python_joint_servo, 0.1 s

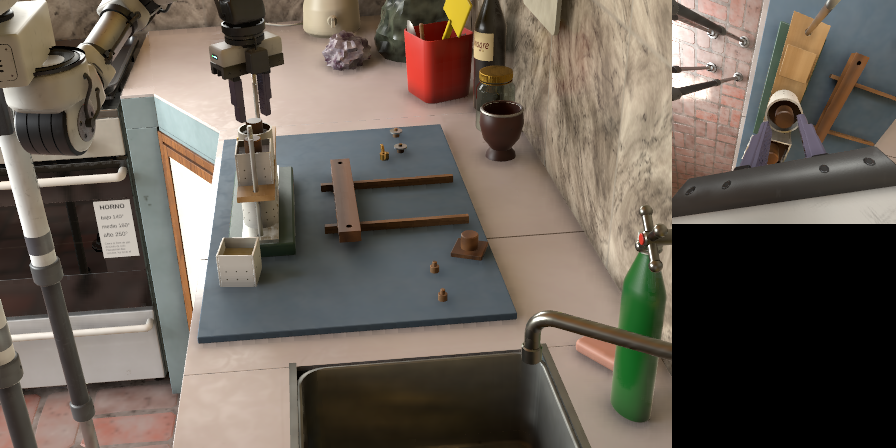R joints -75 108 61 128 -122 -99 -1, 558 27 210, 1 -1 -100, 86 51 0, 37. Torso joints 670. Base. Camera 641 -1421 767, 3 88 -48, 100 -6 -6
arm.servo_j([-1.314, 1.886, 1.071, 2.235, -2.128, -1.731, -0.011])
arm.gripper.move(0.037)
torso.move(0.670)
base.move(0.000, 0.000, 0.000)

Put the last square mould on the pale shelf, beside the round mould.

arm.servo_j([-1.273, 1.965, 1.025, 2.195, -2.209, -1.729, -0.154])
arm.gripper.move(0.076)
